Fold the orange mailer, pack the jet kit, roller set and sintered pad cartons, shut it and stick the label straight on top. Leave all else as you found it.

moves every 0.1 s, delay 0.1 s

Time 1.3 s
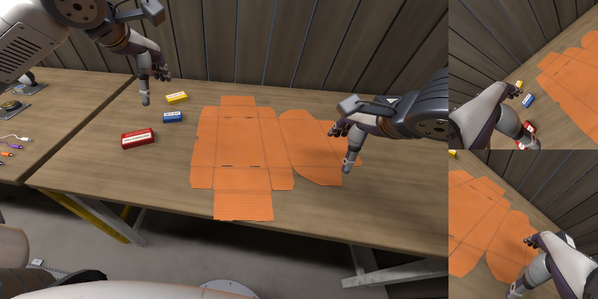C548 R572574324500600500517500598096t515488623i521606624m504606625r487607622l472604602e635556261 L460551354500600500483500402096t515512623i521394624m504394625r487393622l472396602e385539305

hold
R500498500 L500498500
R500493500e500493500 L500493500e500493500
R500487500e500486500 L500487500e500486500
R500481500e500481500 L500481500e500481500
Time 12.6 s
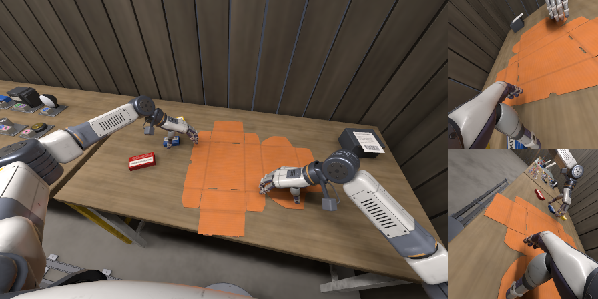C548 R548632323500600500406500534096t515488623i521606624m504606625r487607622l472604602e616604253 L457632383500600500404500473096t515512623i521394624m504394625r487393622l472396602e394573309

hold
Lt517491502i501493497m500497500
Lt548461497i502480490m500484497r499493498l499498499
Lt560431479i504471482m500471491r498479491l496494496
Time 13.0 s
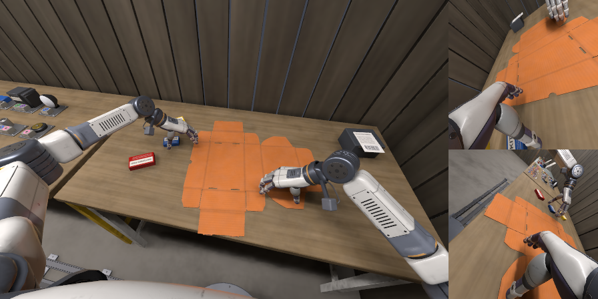C548 R548632323500600500406500534096t515488623i521606624m504606625r487607622l472604602e616605253 L457632383500600500404500472096t535502625i522388622m504389625r487392621l472395602e394573309

Lt539411459i505469476m500462482r496474486l492488490
Lt499420455m500470481r496473481l491486487
Lt481449470r497483486l492487486
Lt481477487m501493493r499489490l495491490
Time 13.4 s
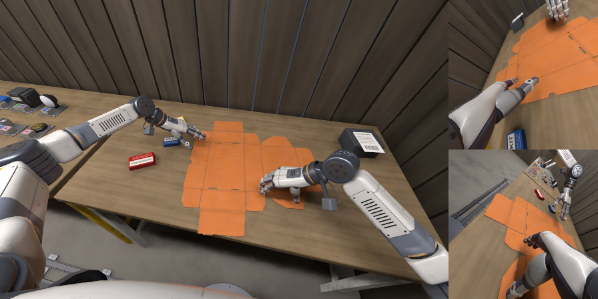C548 R548632323500600500406500534096t515488623i521606624m504606625r487607622l472604602e616604253 L457631383500600500404500472035t567405579i526360602m504350605r483360603l463383592e394573309

Lt490492496i500496495r499495495
Lt493496499
Rt517509502i501507497m500503500r500501500
Rt548539497i502520490m500516497r499508497l499502499 Lm500500499
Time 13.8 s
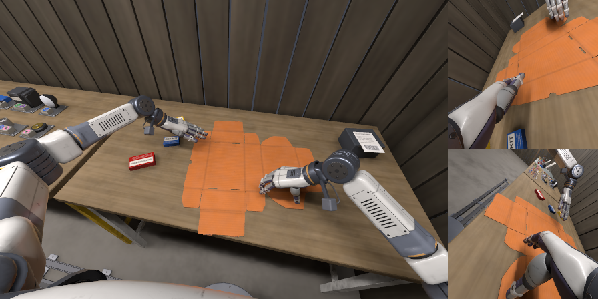C548 R548632323500600500406500534096t518489624i521607624m504607625r487607622l472604602e616605253 L457631383500600500404500472029t556397575i526359601m505347602r482355598l461380589e394573309

Rt560569479i504529482m500529491r498521491l496506496 Lt501500500
Rt539589459i505531476m500538481r496526486l492512490
Rt500580455m500530481r496527481l490514487 Lt501500499
Rt481551470m501515488l492513486 Lt499499499
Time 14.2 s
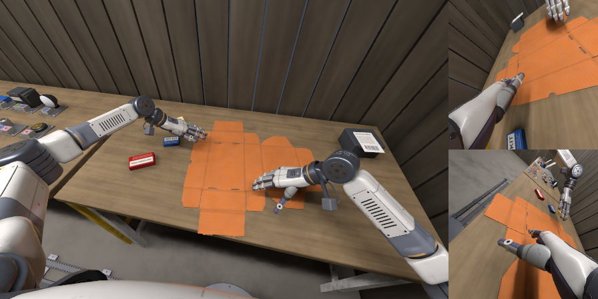C548 R548632323500600500406500534058t581566596i525636605m504642613r485630611l467611597e616605253 L457631383500600500404500472029t557397575i526359601m505347602r482355598l461380589e394573309

Rt481523487m501507493r499510491l495509490 Lt500500499
Rt489508497i500504495r499505495 Lt499500500
R500503500t493504499 L500504500t499500500
R501520501 L500520501
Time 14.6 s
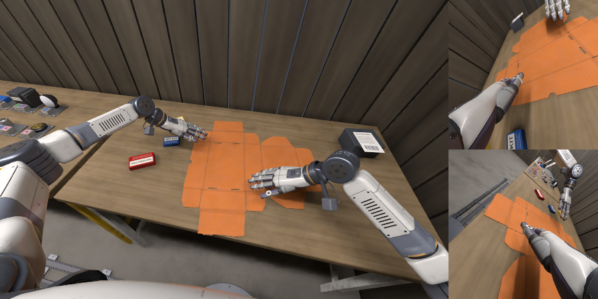C548 R548632323500600500406500534030t558602576i526640601m505653602r482645598l461620589e616605253 L457632383500600500404500472028t556396574i526359601m505347601r482355598l461380588e394573309

R501535502t498502499 L501535502
R500533502 L501533502
R500523501t499501500 L500523501
R500518500t498501500 L500517500
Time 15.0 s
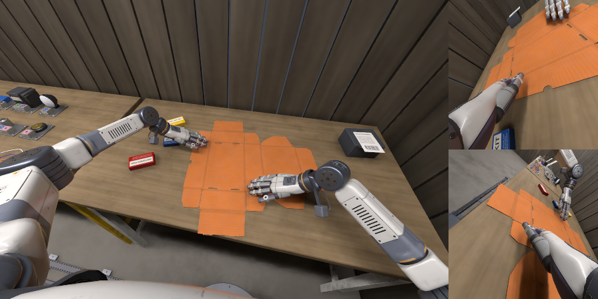C548 R548645323500600500406500534028t556604575i526641601m505653602r482645597l461620588e614608249 L457645384500600500404500472028t556396574i526359601m505347601r482355598l461379588e397579309

R501515499t499500500 L501515499
R507512496t498501500i501502497 L505512496m500501502
R514509493t500500499i501501498m500497504 L511509493499502502500i501498497m500501502
R526507492t501500500i502500499 L515508487498504503500
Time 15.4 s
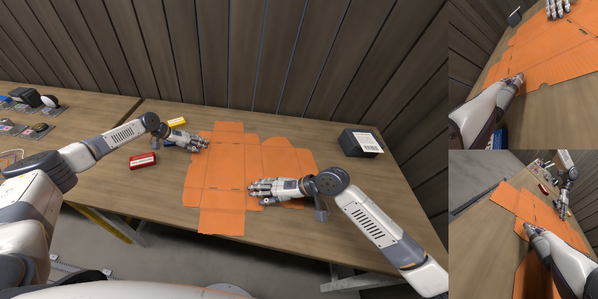C548 R551648323498600502406497535032t554604574i526644596m504658596r482646596l461621588e616608247 L460648384503600502404503472031t556396574i524357598m503343598r482355597l461379588e399581309

R535506492i502500499m500495506 L516507482498506503500i503499498m501504505
R540506495i501497503m500493508 L512506478499508503500i504500498r501501501e497497499
R540506501i501499500m499492509 L506506478499509504500i503500498m502505506l499498497
R538505509i500497502m498493508r500498502 L499506477498509504500i503500498m503506507
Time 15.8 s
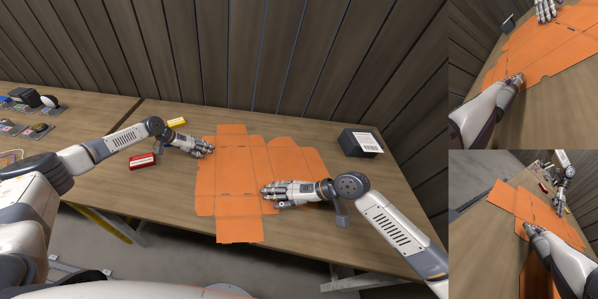C548 R565648321497600502406496534032t556604574i527644596m506657597r482646596l461621588e622603241 L464648376503600502402503481032t556396574i527356597m502343598r482355597l461379588e396581308

R536506514i500499499 L496506475498510503500i502500498m504506508
R534506519i500500497m497493508r500498502 L494506473498511503500i501500498m505507509
R530506523i499501496m496493509r500498503 L494506470498511504500i500502500r500501501
R524505529r500497503 L495506467498510504500i500499496m506507508
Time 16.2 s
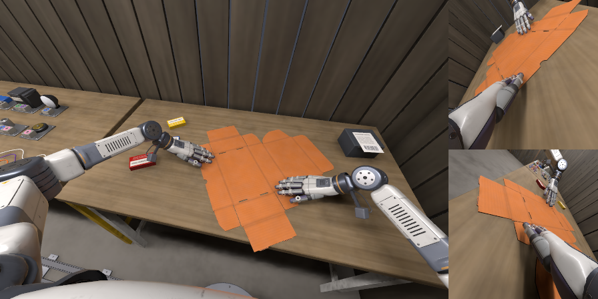C548 R579648329497600502406496533032t556604574i527644595m507657597r482646596l461621588e623600245 L462648365503600502400503494032t556396574i529356596m502343598r483355597l460379588e390580303

R518505531i499499499m495491510 L496507464498507503500
R511505530497503496500i500499501m494489512 L499507463i499497494m507507508
R505506528497506496500i500499503m494489512r501497503l499502497 L502506462i499499500m507508508
R499506526497508496500m494489512r501497503 L505506462i499499501m506509510r499501501e488491490
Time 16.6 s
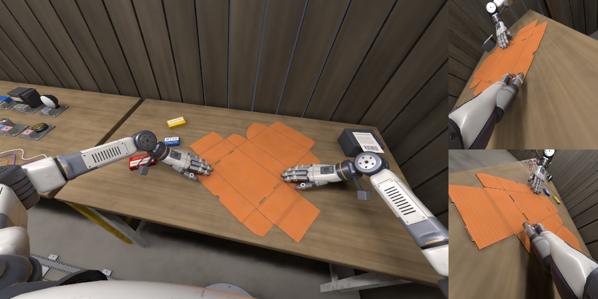C548 R584648340496600502407496536031t556604574i527643594m506656599r482645597l461621588e620601253 L462648352504600501400504499032t556396574i528354592m503343598r483355597l460379588e385579298

R495506527498509496500i500499503m494488512r501498503 L507506461i499499501m506510511
R489507527497510496500m493488513l500502497 L510506462499502504500i499503504m506511511
R486507526497510495500i500500501m493488512r500499502 L512506464m506512512r500501502
R486507521497508495500i500501500m493488512 L511506471
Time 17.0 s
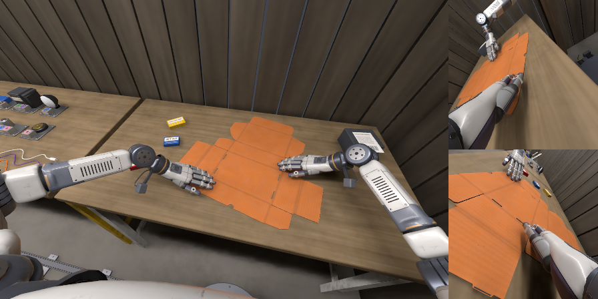C548 R580647352496600503412495548030t555604574i527643597m505654601r483644599l461621588e614602262 L467648335504600502400504499031t556396574i527356596m503345599r482355597l460379588e379575291

R489508516497506496500r500499501 L509507479
R494508509 L505507488m507511511r501500500
Li500501501
Rm494489511r499501499 Li500500501m507512512
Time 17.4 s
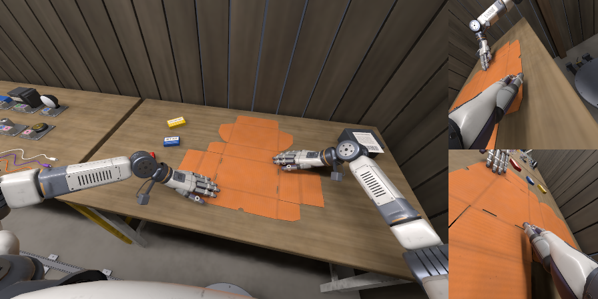C548 R577647356496600504414495551030t555604574i527644597m504653602r483643600l461621588e612603265 L469648330504600502400504498030t556396574i527357596m503345599r482355598l460379588e378575291

Rr499501498 Lr500500499
R501508502496500496500r500502498 L499507496498501505500m507512512
R501509512496496496500 L505507489498497505500m507512513r501500500
R501508520496492495500 L510507482498493505500m508513513r500500501
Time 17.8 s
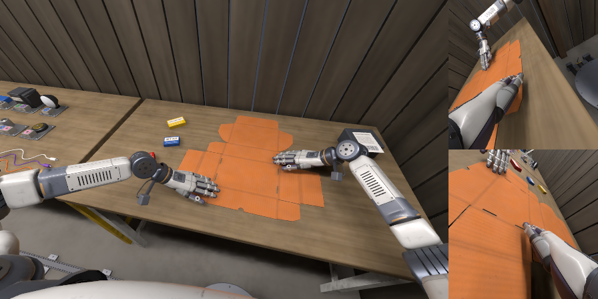C547 R577647357496600504413495550030t555604574i527644597m504654602r482645598l461621588e612603265 L470648330504600502400504497030t556396574i527356597m504345600r482355597l460379588e378575291

R501506516495494495500m495489511 L507505486m508513513r500500501
R501504507 L502503493m507514514
R501495501m495489510 L499494497499501504500m507514514r500500499
R501483500 L499482498m507514514r500499499
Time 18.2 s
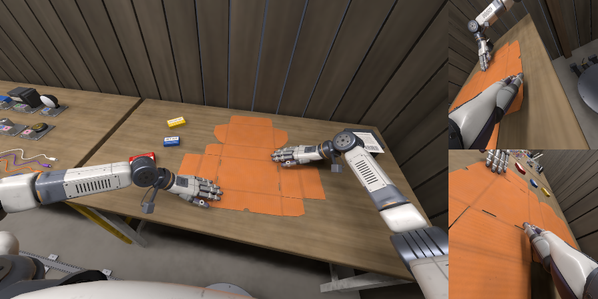C548 R577646361497600502410496543029t555604574i527644597m503652604r483645597l461621588e608600273 L473646325503600501401503490029t556396574i527356597m507349604r482355598l460379588e377574289

R501466501m497490508 L498467499r500500499
R500456501m501500500 L500457500m499501501
R500469500m504507494 L500470499m495493494
R500490499m504508493 L500490499m494491492
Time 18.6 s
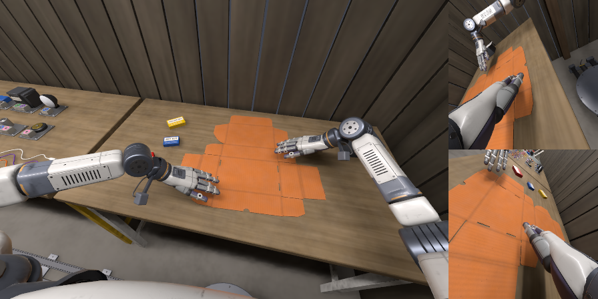C548 R577632361500600500410500544025t555604574i527644597m500644611r483645597l461621588e611596274 L472632324501600501400501490024t556396574i527356597m510358613r482355597l460379588e376570288

R500500500500500500500m503507493 L500499500m495492493
Lm498494493
Rm501503497 Ll500498497
Lt510507504i498505505m499506505r500501502
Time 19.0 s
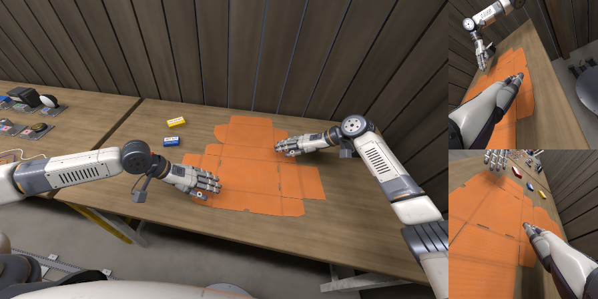C548 R577632361500600500410500544029t555604574i527644597m504653602r483645597l461621588e611595274 L472631324500600501400500491029t556396574i527357597m505347603r482355597l460379588e375569288

Lt523532520i494516515m499540522r501521516l501506505
Lt514562538i490529522m500589510r504574519l506541517
Lt481586546i491529520m502596472r507599485l515574498
Lt442587531i494519511m502566454r506578455l516571469
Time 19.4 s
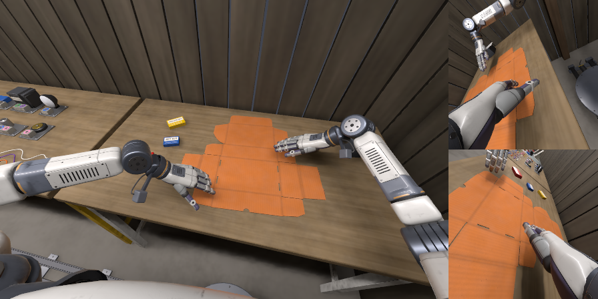C548 R577632361500600500410500544030t555604574i527644597m504654602r483645597l461621588e611595274 L472631324500600500400500491027t576437602i519377615m504414623r485404620l465403604e375569288

Lt446559513i498512506r504534454l506540457
Lt469528500l505510473
Lt492512497m500501493r500501493l504500489
Ri500501498 Lt494505498r500500495l502500495
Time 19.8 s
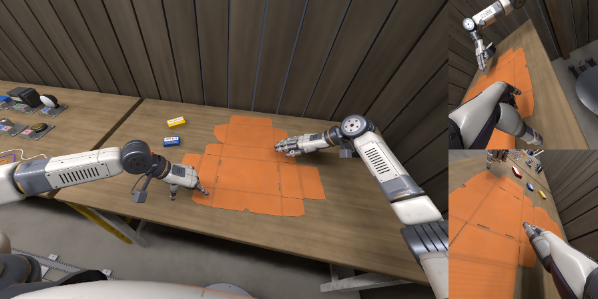C548 R577632361500600500410500544030t555604574i527644597m504654602r483645597l461621588e611595274 L472631324500600501400500491067t521508624i515395624m506456579r490460570l477461564e375569289

Rt509493504i498497504m500492508r500498501 Lt494503499
Rt523468520i494485514m499454524r501475518l500494505
Rt515438538i491474521m500408509r504425518l506459517
Rt482414546i491472519m502404470r507402483l515426498
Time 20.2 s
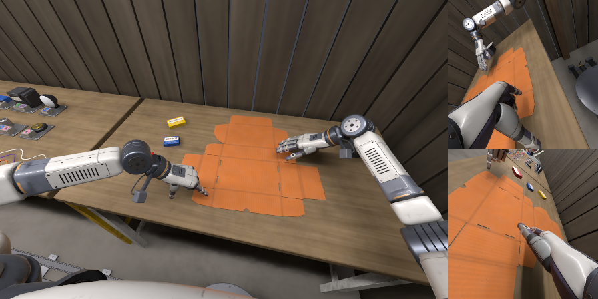C548 R577632361500600500410500544026t576577592i521630610m503606625r484616617l462610598e611595274 L472631324500600501400500491071t515512623i515396624m506457575r490460566l479461559e375569289

Rt442412532i494475514m503438450r506424454l516429469
Rt448445515l506459458
Rt469469499i499495502l505490471
Rt487488497m500499496r500499493l504500489
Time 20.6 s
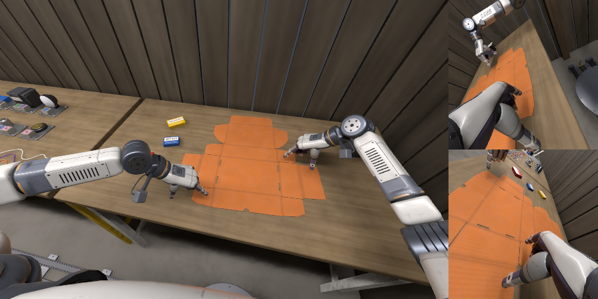C548 R577632361500600500410500544066t523494625i515606624m506544576r490540572l477539565e611595274 L472631324500600500400500491071t515512623i515396624m506457575r490460566l479461559e375569289

Rt493493498r500500495l502500495
R497500500 Lt500495501i500505501
R482500496500497500500 L501501502500502500500t500489501i500512501
R465501493500493500500t499500500 L502501504500504499500t500488501i500512500
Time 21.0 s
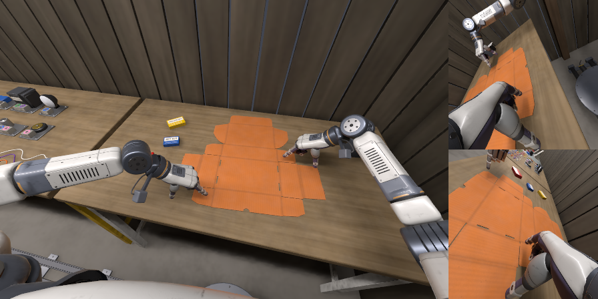C548 R574632360500600500409500542072t516488623i515606624m506544575r490540567l479539560e610596274 L472632324500600501400500492063t515507624i515402626m506457575r490460566l479461559e376569289

R457502491500491500500 L503501504500504499500t500488499
R456501491500491500500 L502502504500504499500t500489493i500509489
R457501491500492500500 L502502504500505499500t500487485i500512482
R457501491500492500500 L502501504500505498500t500489484
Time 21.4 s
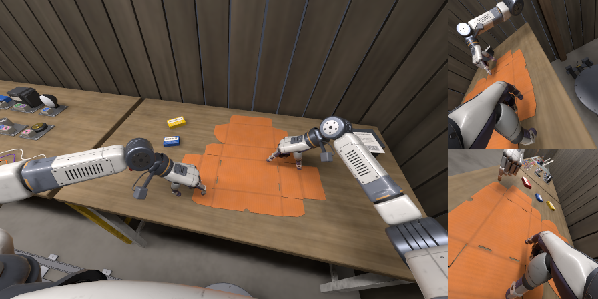C548 R557632357500600500405500531072t515488623i515606624m506544575r490540567l479539560e607598276 L473632326502600500400502498042t515493621i515416620m506457575r490460566l479461559e377570290

R457502490499492500500 L502501505500504498500t501493495i500501499
R458503491500491500500 L502501504500504499500t500491497i501508497m501500497r500499498l500500498
R463510492500491500500 L503501504500504499500t500499499i501503498m500500499r500499500l501500500
R471517494500492501500 L503501504500504499500t500495497i502508494m500500498r500499498l500500499
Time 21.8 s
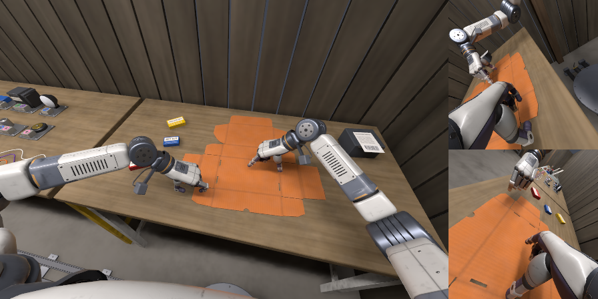C548 R539633353501600500402500519072t515488623i515606624m506544575r490540567l479539560e599601280 L474633328504600500400504504025t516481610i516425610m506456573r490460565l479461558e378572292

R484518497 L503502504500504499500t500503497i500495499m500500501r500500501l500500501
R495515499 L503502504500504499500t500503498i499496500
R500514500500500500500 L502501504500504498500
R501513500 L502501504500504498500m500500501e503499505
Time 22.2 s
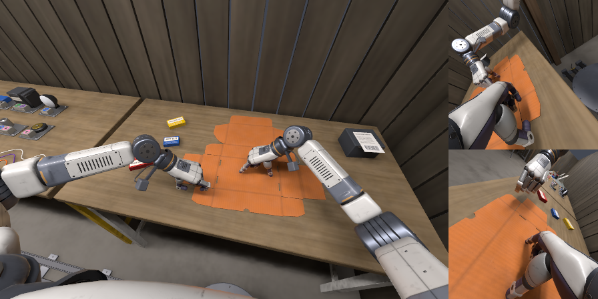C548 R533640352500600500401500513073t515487623i515606624m506544575r490540567l479539560e594604281 L476633330506600500401506511029t516483607i516423607m506457574r490460566l478461559e380573294

R501512499
R502512500i500499500
Rt500503501
Ri501499500
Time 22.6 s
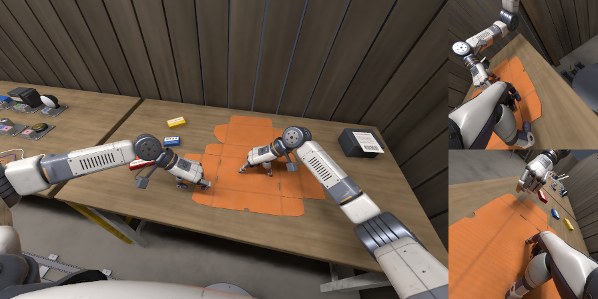C548 R532640353500600501401499513075t515486622i515606623m506544575r490540567l479539560e594604282 L476633330507600500401507513029t516484607i516423607m506457574r490460566l478461559e381573296

Rt500504501
hold
Rt500505502i501498501 L501501503
hold
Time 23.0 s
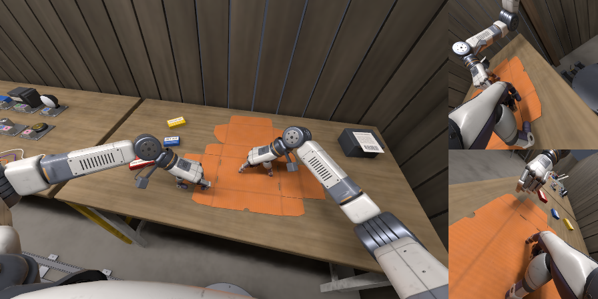C548 R533640353500600501401500513075t515485622i515607623m506544575r490540567l479539560e594604282 L476633331507600500401507513029t516484607i516423607m506457574r490460566l478461559e381573296

Rt500506502 L500501503
hold
Ri501497501
Rt499507502i501496501
Ri501495501
Ri501493502
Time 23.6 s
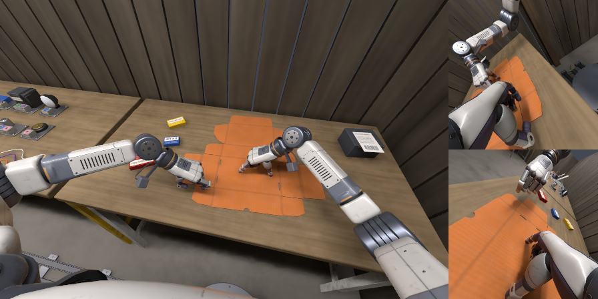C548 R533640353500600501401500513075t515486622i515607623m506544575r490540567l479539560e594604282 L476633331507600500401507513029t516484607i516423607m506457574r490460566l478461559e381573296

Rt499508502i501491503
Ri501489503
Rt499509503i501487504
Ri501486504
Rt499510503i501485504
L501501502
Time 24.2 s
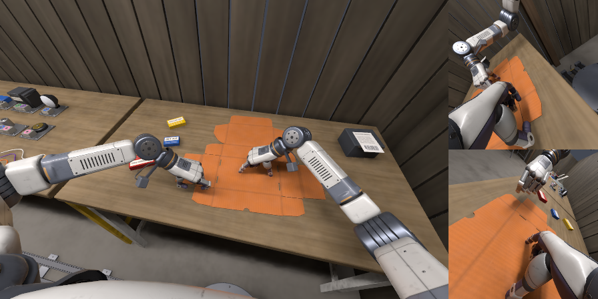C548 R532640353499600501401499514074t515485622i515605624m506544575r490540567l479539560e594604282 L476633331507600500401507513029t516484607i516423607m506457574r490460566l478461559e381573296

Rt499511503
hold
Rt499512503
hold
Rt499513503
hold
Rt499512503
Rt499511503
Rt499510502
Rt499509502
Rt499508502
Rt498507501
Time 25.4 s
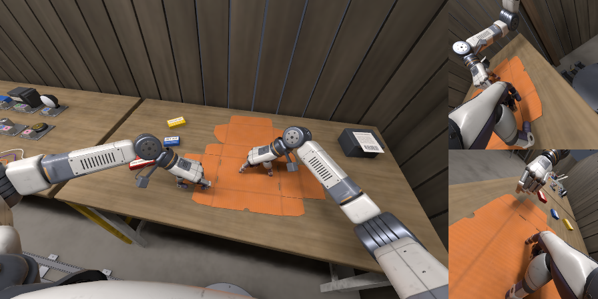C548 R532640353499600501401499514074t515486622i515605624m506544575r490540567l479539560e594604282 L476633331507600500401507513029t516484607i516423607m506457574r490460566l478461559e381573296

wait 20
Rt497507501
hold
L501503502
L502515501
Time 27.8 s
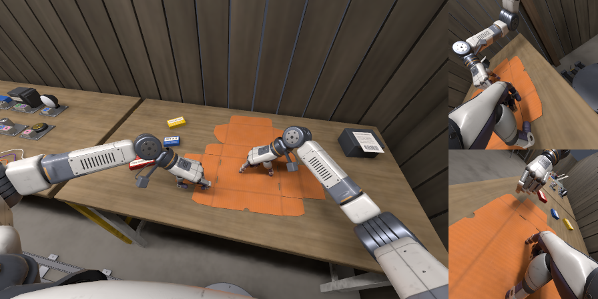C548 R532640353499600501401499514074t515486622i515605624m506544575r490540567l479539560e594604282 L476634331507600500401507513029t516484607i516423607m506457574r490460566l478461559e381573296

L504527501
L504528501
L504520501500501500500
L504511501
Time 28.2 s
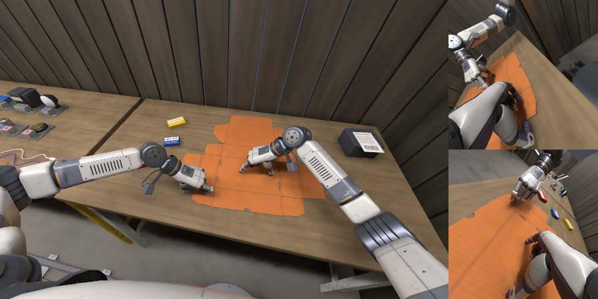C548 R532640353499600501401499514073t515486622i515605624m506544575r490540567l479539560e594604282 L478644331507600500401507514029t516484607i516423607m506457574r490460566l478461559e384578296

L506504501
L508503500
L508503500
L505503501499500500500
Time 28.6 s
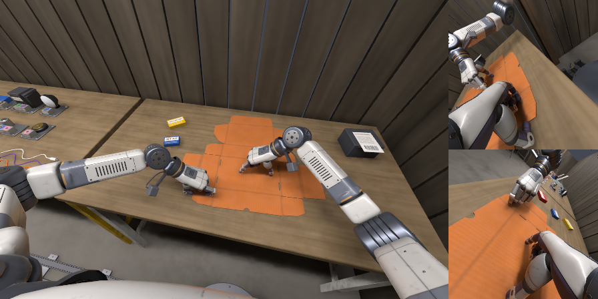C547 R533640353499600501401499514073t515486622i515605624m506544575r490540567l479539560e594604282 L480644331507600500401507514030t516485607i516423607m506457574r490460566l478461559e385579298

L503502501
Rt498507501 L503499501t500499500
L503493501
L505484500t500498499
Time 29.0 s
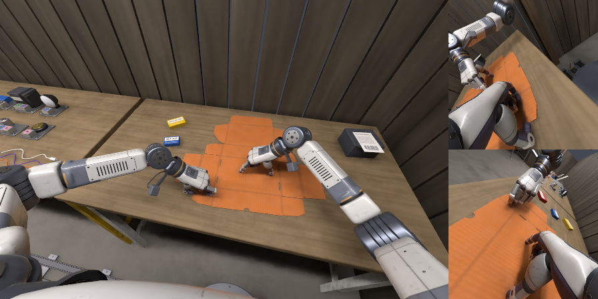C548 R533640353499600501401499514073t515486621i515604624m506544575r490540567l479539560e594604282 L480643330507600499401507514031t516486608i516423607m506457574r490460566l478461559e385578298

L508477500
Ri501487503 L512476500t500497498
L516477499
Rt499506501 L519480498t499496498
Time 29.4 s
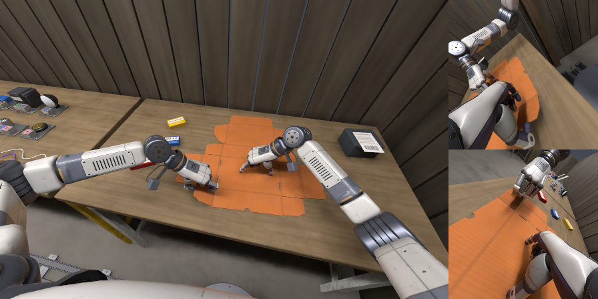C548 R533640353499600501401499514072t514487622i515604624m506544575r490540567l479539560e594604282 L484633330507600500401507514030t517485607i516423607m506457574r490460566l478461559e386576300

L521484498
L515492499
L506498501499500499500
L492496503499500494500
